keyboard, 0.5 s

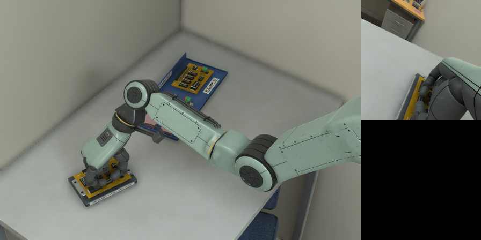R -179 1166 978, 1 100 1, -86 1 -51, 4, tips 23 38 128, 24 70 131, 8 53 80, -13 50 71. Base. Camera 1193, 0 69 72, 100 -1 0

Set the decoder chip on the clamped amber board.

> r1 thumb -1 -4 1 index -1 3 2
